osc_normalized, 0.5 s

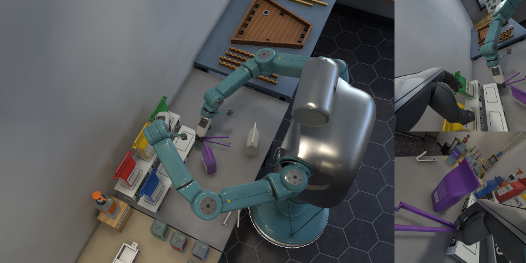R 494 79 81, 9 -1 -100, 9 100 0, 3, tips 14 37 124, 22 61 126, 5 50 123. L 550 237 379, -1 0 -100, -55 84 0, 62, tips 15 -8 124, 21 -85 126, 4 -85 125. Base. Camera 87 726 1641, 25 -38 -89, -89 -45 -6

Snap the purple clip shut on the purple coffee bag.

[-0.003, 0.013, 0.587, -0.001, 0.031, -0.303, 1.00, 0.009, 0.000, 0.000, 0.000, 0.000, 0.000, 0.000, 0.000, 0.000, -0.254, -0.053, -0.010, -0.002, -0.012, -0.551, -0.29, 0.000, 0.000, 0.000, 0.000, 0.000, 0.000, 0.000, 0.000, 0.000, 0.000, 0.000, 0.000]
